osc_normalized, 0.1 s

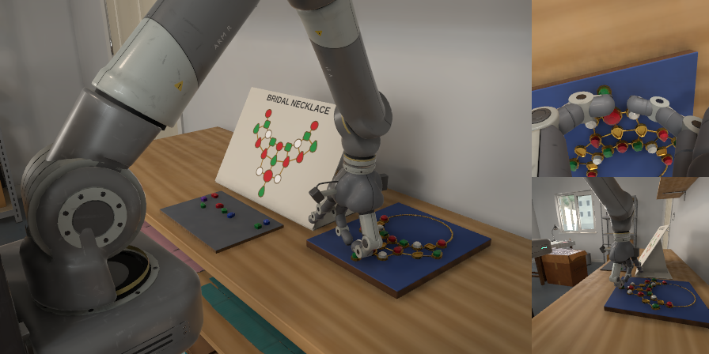R 581 28 835, 2 6 -100, 34 94 7, 14, tips 0 -19 156, 30 121 161, 0 18 160, -30 125 157. Camera -102 -517 1324, 60 71 -36, 76 -65 -3

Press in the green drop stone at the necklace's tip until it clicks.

[0.000, -0.002, -0.019, 0.000, 0.000, 0.000, 0.80, 0.000, 0.000, 0.000, 0.000, 0.007, -0.004, 0.000, 0.000, 0.000, 0.000, 0.000, 0.000]
